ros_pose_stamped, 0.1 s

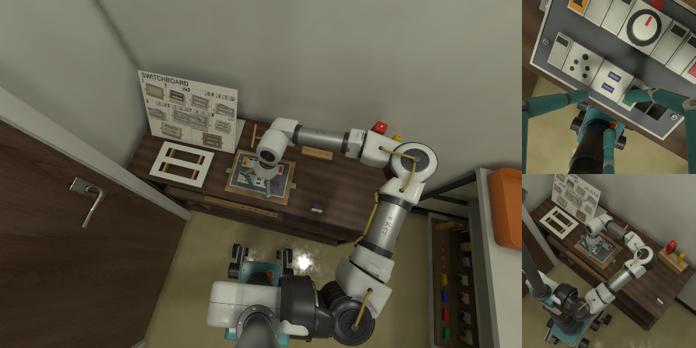R 437 29 80, -12 11 -99, -16 -98 -9, 58, tips 0 -38 200, 28 14 196, -32 19 199. Base. Camera 159 0 954, 36 4 -93, 9 -100 0
pose: {position: {x: 0.4370, y: 0.0292, z: 0.0800}, orientation: {x: -0.993, y: 0.080, z: 0.066, w: 0.050}}
gripper: {position: 0.0582}
thumb: {thumb_x: 0.0000, thumb_y: -0.0376, thumb_z: 0.1996}
index: {index_x: 0.0283, index_y: 0.0139, index_z: 0.1963}
middle: {middle_x: -0.0324, middle_y: 0.0186, middle_z: 0.1994}
base: {forward: 0.0000, left: 0.0000, turn_left: 0.000}

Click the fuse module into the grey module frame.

pose: {position: {x: 0.4353, y: 0.0290, z: 0.0763}, orientation: {x: -0.993, y: 0.079, z: 0.075, w: 0.052}}
gripper: {position: 0.0649}
thumb: {thumb_x: 0.0000, thumb_y: -0.0375, thumb_z: 0.1996}
index: {index_x: 0.0353, index_y: 0.0219, index_z: 0.2003}
middle: {middle_x: -0.0319, middle_y: 0.0190, middle_z: 0.1994}
